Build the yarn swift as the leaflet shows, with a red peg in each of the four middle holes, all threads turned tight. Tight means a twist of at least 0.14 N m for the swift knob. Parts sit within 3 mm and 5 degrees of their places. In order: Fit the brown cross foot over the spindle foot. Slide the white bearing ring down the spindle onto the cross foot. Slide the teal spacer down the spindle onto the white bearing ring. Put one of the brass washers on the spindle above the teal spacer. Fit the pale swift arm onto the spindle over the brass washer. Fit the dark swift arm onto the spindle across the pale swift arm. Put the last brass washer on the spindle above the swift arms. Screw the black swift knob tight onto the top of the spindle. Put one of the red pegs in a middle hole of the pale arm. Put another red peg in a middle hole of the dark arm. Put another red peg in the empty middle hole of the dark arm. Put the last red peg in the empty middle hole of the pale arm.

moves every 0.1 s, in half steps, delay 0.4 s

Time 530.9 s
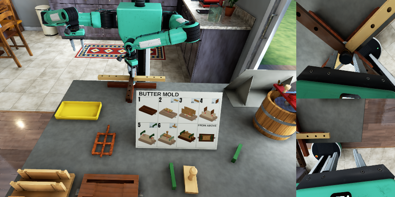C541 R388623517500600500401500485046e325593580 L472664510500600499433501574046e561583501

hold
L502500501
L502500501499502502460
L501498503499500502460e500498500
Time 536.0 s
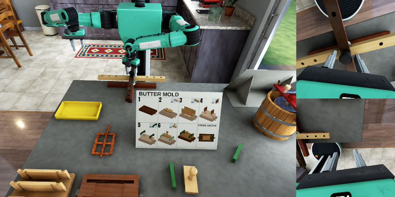C541 R388623517500600500401500485046e325593580 L472663510500600500589499454054e562587500

L586474433500448500500e579488524
L592488428500442500500e580498527
L593494427500442500486e573500528
L593496427500444500500e568504529
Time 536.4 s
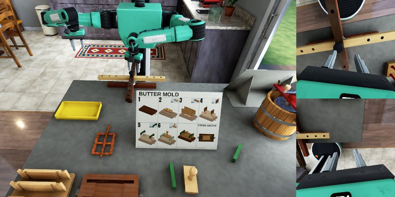C541 R388623517500600500401500485046e325593580 L482651502500600500596499472054e573581504

L593496427501444498500e560504528
L595496427501442498500e552504527
L592496428498444499500e547502527
L593496427498444499500e538502523
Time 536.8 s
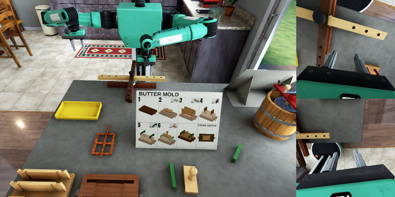C541 R388623517500600500401500485046e325593580 L502650486500600500599500516040e591580510

L593498427500444500500
L589504431500446500500
L580514439499452497500
L557524458499466497500
